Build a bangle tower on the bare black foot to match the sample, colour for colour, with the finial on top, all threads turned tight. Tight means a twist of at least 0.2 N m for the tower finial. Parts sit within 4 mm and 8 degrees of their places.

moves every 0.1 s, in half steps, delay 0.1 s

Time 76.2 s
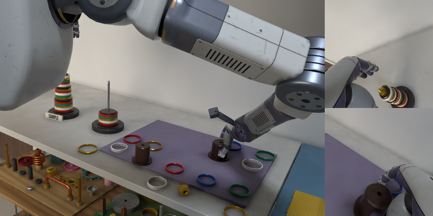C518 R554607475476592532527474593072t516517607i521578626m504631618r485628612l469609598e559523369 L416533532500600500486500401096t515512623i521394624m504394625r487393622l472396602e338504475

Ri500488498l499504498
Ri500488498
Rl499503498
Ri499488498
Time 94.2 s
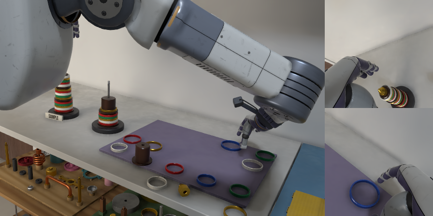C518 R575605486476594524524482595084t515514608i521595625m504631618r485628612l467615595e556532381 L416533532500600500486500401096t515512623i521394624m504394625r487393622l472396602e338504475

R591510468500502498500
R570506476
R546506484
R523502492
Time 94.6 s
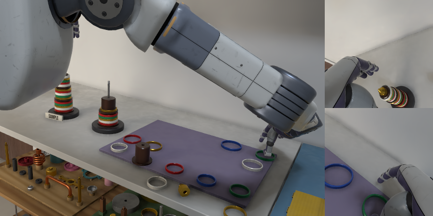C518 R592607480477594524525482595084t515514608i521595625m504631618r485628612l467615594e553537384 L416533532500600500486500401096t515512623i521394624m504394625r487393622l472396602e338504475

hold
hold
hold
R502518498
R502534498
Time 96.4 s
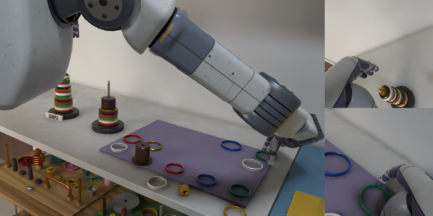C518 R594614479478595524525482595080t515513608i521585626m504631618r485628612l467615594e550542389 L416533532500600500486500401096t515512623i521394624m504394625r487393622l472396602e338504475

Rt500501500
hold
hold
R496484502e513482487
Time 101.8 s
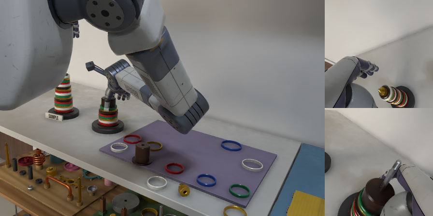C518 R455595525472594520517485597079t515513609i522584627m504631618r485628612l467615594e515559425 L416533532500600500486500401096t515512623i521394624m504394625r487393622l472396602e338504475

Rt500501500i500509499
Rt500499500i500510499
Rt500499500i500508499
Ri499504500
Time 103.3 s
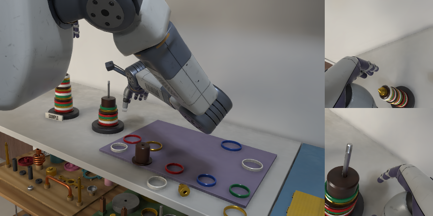C518 R475593521473594520518484597086t515513609i521596626m504631618r485628612l467615594e529554417 L416533532500600500486500401096t515512623i521394624m504394625r487393622l472396602e338504475

R606514437500506500500
R604514439500506498500
R604514439
R604516439500504498500
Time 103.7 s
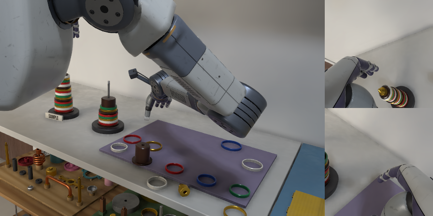C518 R498596508474594522522484596086t515513609i521596626m504631618r485628612l467615594e545547398 L416533532500600500486500401096t515512623i521394624m504394625r487393622l472396602e338504475

R606514437500506500500
R604514439500506500500
R606514439500506500500e543432440
R604516439500504498500
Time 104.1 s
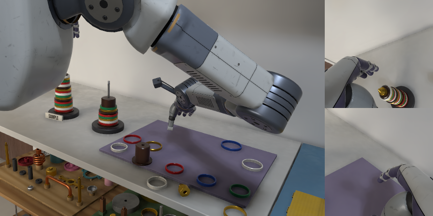C518 R518599496476594523525483595086t515513609i521596626m504631618r485628612l467615594e554536384 L416533532500600500486500401096t515512623i521394624m504394625r487393622l472396602e338504475

R606516437500504498500
R604514439500506500500
R604514439502506500500
R602516439500506500500
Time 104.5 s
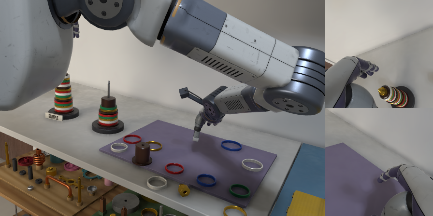C518 R536601485477594524527483595086t515513609i521596626m504631618r485628612l467615594e559526377 L416533532500600500486500401096t515512623i521394624m504394625r487393622l472396602e338504475

R604516439500504498500
R606514439500504498500
R604514439500506498500
R597514442
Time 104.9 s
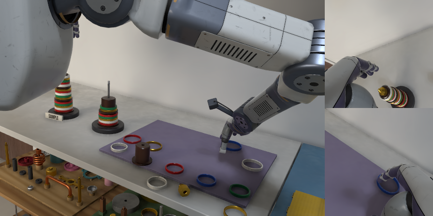C518 R559604472479594526531482593086t515513609i521596626m504631618r485628612l467615594e562513371 L416533532500600500486500401096t515512623i521394624m504394625r487393622l472396602e338504475

R587514447500504500500
R570508460502504500500
R547508472
R523504486
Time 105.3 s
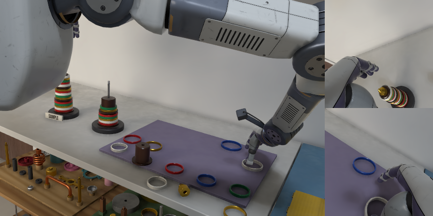C518 R574606463479594527533481592086t515513609i521596626m504631618r485628612l467615594e562509371 L416533532500600500486500401096t515512623i521394624m504394625r487393622l472396602e338504475

hold
hold
hold
R498518502498500498500
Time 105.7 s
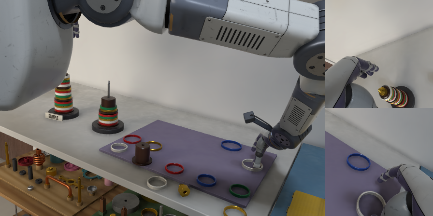C518 R577607461479594527534481592086t515513609i521596626m504631618r485628612l467615594e562509371 L416533532500600500486500401096t515512623i521394624m504394625r487393622l472396602e338504475

R498534502
R500542500
R502534500
R502520500
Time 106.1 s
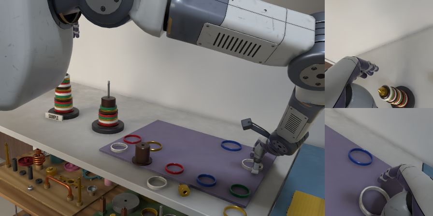C518 R577613461480594526533481592086t515513609i521596626m504631618r485628612l467615594e561515372 L416533532500600500486500401096t515512623i521394624m504394625r487393622l472396602e338504475

hold
R500502500500502498500
hold
hold
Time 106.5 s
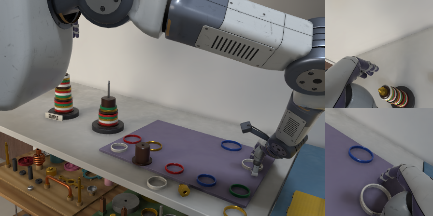C518 R577614461481595526534481592086t515513609i521596626m504631618r485628612l467615594e561516372 L416533532500600500486500401096t515512623i521394624m504394625r487393622l472396602e338504475

hold
Ri500493501
Ri500490501
Ri500491501
Ri500493500
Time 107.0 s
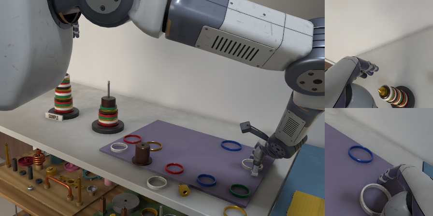C518 R577614461481595526534481592082t515513609i521589627m504631618r485628612l467615594e561516372 L416533532500600500486500401096t515512623i521394624m504394625r487393622l472396602e338504475

Ri500492500
Ri500490500
Ri500490500
R498504498i499490500
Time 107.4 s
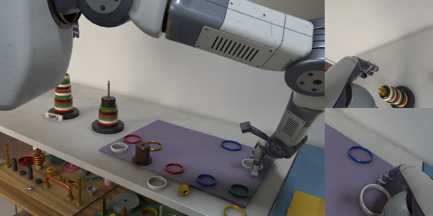C518 R577614462481594527534480592081t515512609i522585627m504631618r485628612l467615594e561516372 L416533532500600500486500401096t515512623i521394624m504394625r487393622l472396602e338504475

Rt500501500i499491500
Ri499492500
hold
hold
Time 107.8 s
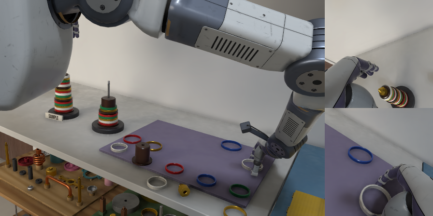C518 R577614462481594527534480592080t515513609i522585627m504631618r485628612l467615594e561516371 L416533532500600500486500401096t515512623i521394624m504394625r487393622l472396602e338504475

hold
R494486501
R485466507
R456450524500498502500
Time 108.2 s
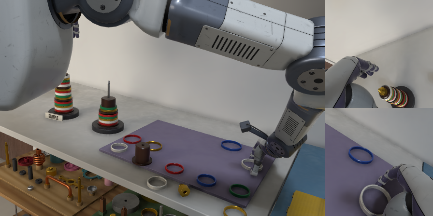C518 R576611462481594527534481592080t515512609i521584627m504631618r485628612l467615594e562514371 L416533532500600500486500401096t515512623i521394624m504394625r487393622l472396602e338504475

R424452538500496502500
R403456550500494500500
R399458551500494500500e496518496
R399458553500494500500e496522504
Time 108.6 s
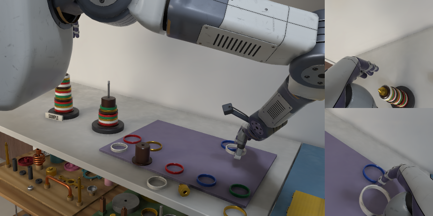C518 R559602470480595526531481593080t515512609i521584627m504631618r485628612l467615594e561514369 L416533532500600500486500401096t515512623i521394624m504394625r487393622l472396602e338504475

R399458555500494502500
R397458553500494502500
R399458553500494502500
R399458553
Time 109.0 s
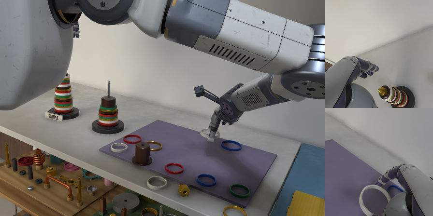C518 R542595479479594525528482594080t515512609i521584627m504631618r485628612l467615594e561518371 L416533532500600500486500401096t515512623i521394624m504394625r487393622l472396602e338504475

R399458553500496502500
R399460553500494502500
R399460553
R399460553502494500500
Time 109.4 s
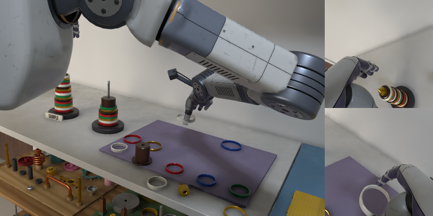C518 R522587490477594524526482595080t515512609i521584627m504631618r485628612l467615594e557529377 L416533532500600500486500401096t515512623i521394624m504394625r487393622l472396602e338504475

R397458553502494500500
R399458553500494500500
R399458553500496500500
R399460553500496500500
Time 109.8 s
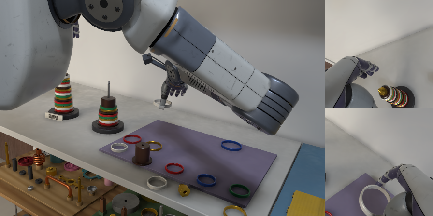C518 R500578502476594523522482596080t515512609i521584627m504631618r485628612l467615594e547544394 L416533532500600500486500401096t515512623i521394624m504394625r487393622l472396602e338504475

R399458555500496502500
R399458553500494502500e442524593
R399458553e440516593
R397464553502496500500
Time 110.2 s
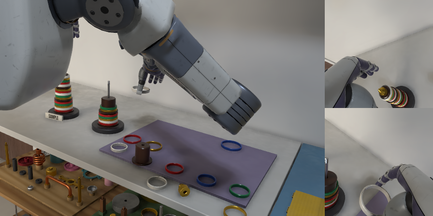C518 R480570512474594522519482597080t515512609i521584627m504631618r485628612l467615594e536550412 L416533532500600500486500401096t515512623i521394624m504394625r487393622l472396602e338504475

R397470553502496500500
R401480552
R409488548500498500500
R433496536
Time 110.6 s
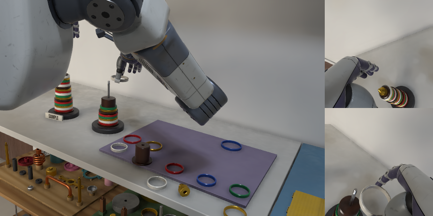C518 R461566522474594522517482597080t515512609i521584627m504631618r485628612l467615594e521552428 L416533532500600500486500401096t515512623i521394624m504394625r487393622l472396602e338504475

R454498524
R477500512
hold
hold
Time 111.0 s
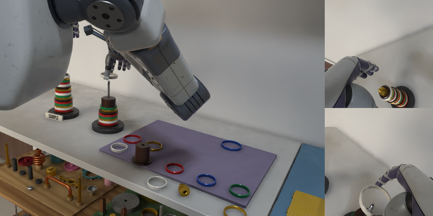C518 R454565526474594522517482597080t515512609i521584627m504631618r485628612l467615594e516552432 L416533532500600500486500401096t515512623i521394624m504394625r487393622l472396602e338504475

hold
hold
R500520500
R502544500
R502572500e500520478
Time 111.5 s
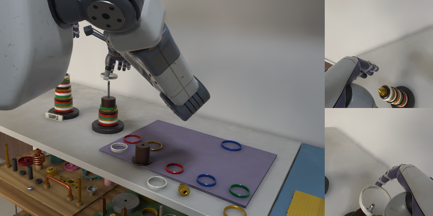C518 R454568526474594522517482597080t515512609i521584627m504631618r485628612l467615594e515554430 L416533532500600500486500401096t515512623i521394624m504394625r487393622l472396602e338504475

R502584500502500500500e498524474
R502578500e496522476
R502562500e494520479
R500550500e493514485
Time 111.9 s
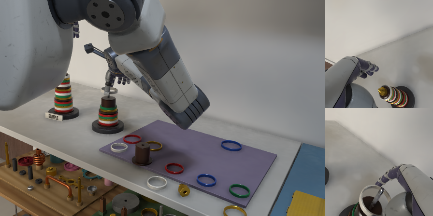C518 R455582526474594523517481597080t515512609i521584627m504631618r485628612l467615594e515558426 L416533532500600500486500401096t515512623i521394624m504394625r487393622l472396602e338504475

R500548498e493514487
R500540500e495512490
R500532500e495510492
R500520500e497506494
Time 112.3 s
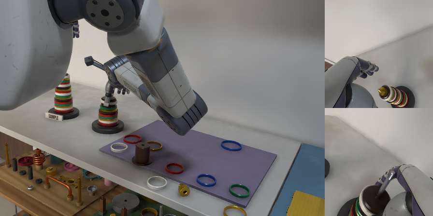C518 R455591526474594523517481597080t515512609i521584627m504631618r485628612l467615594e513560424 L416533532500600500486500401096t515512623i521394624m504394625r487393622l472396602e338504475

Re498502498
hold
hold
Rt500501500i500508500
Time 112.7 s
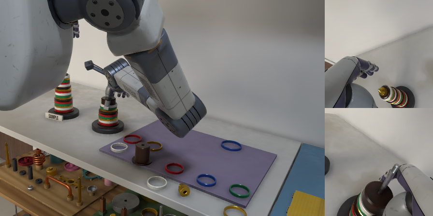C518 R455593526474594523517481597080t515512609i521584627m504631618r485628612l467615594e513561424 L416533532500600500486500401096t515512623i521394624m504394625r487393622l472396602e338504475

Rt500501500i500510499
Rt500499500i499510499
Rt500499500i500506499
Ri500501500
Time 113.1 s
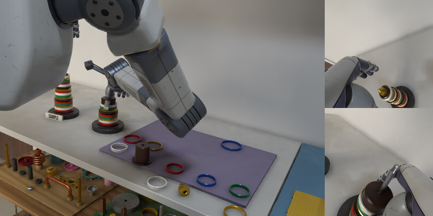C518 R455593526474594523517481597085t515512609i521594626m504631618r485628612l467615594e513561424 L416533532500600500486500401096t515512623i521394624m504394625r487393622l472396602e338504475

hold
Ri500499500
hold
Ri500501499
Ri500501499
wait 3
R518498498
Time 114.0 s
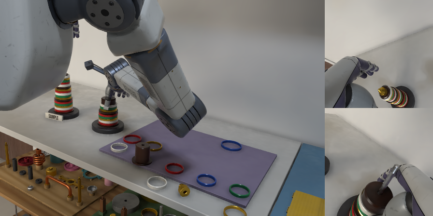C518 R455593526474594523517481597086t515512609i521595625m504631618r485628612l467615594e513561424 L416533532500600500486500401096t515512623i521394624m504394625r487393622l472396602e338504475

R543496494
R571494486
R584496475500496500500
R575514450500492500500e573480446
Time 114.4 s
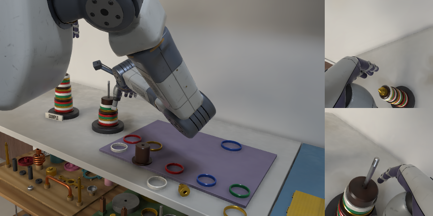C518 R466592523474594523516481597086t515512609i521595625m504631618r485628612l467615594e522559419 L416533532500600500486500401096t515512623i521394624m504394625r487393622l472396602e338504475

R558534429498488500500
R542546413498486500500
R536548413498484498500
R531546418498486498500
